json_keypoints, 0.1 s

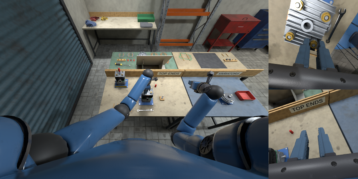R 521 -436 378, 78 -12 -62, -16 -99 0, 24. L 550 -98 213, -1 0 -100, -98 -19 1, 19. Base. Head 0 56. Camera 101 0 907, 56 0 -83, 0 -100 0
{"right": {"points": [428.2, -422.0, 452.0, 524.6, -414.7, 377.6, 517.7, -458.2, 377.5]}, "left": {"points": [550.4, -98.4, 333.5, 530.5, -102.2, 213.6, 569.0, -94.7, 213.3]}, "base": [0.0, 0.0, 0.000], "head": [0.000, 0.977]}

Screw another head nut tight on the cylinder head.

{"right": {"points": [428.1, -422.0, 452.0, 524.6, -414.8, 377.6, 517.7, -458.3, 377.5]}, "left": {"points": [550.6, -98.6, 333.7, 535.6, -101.5, 213.8, 564.2, -95.9, 213.6]}, "base": [-0.1, -0.2, 0.000], "head": [-0.001, 0.976]}
